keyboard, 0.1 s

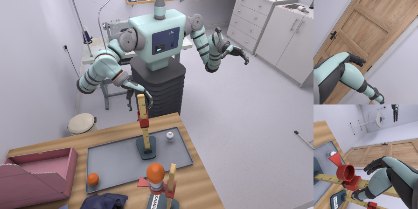R -79 454 437, 7 87 -49, 99 1 17, 58, tips 12 4 105, 17 74 106, 3 74 106. L 326 364 631, -37 4 -93, -93 1 37, 81, tips 13 10 103, 18 -89 104, 3 -89 105. Base. Camera 760, -2 71 70, 100 3 0

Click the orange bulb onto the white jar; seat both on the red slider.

R> a16 f1 w9 e3 z23 thumb 1 -1 0 middle 0 1 0
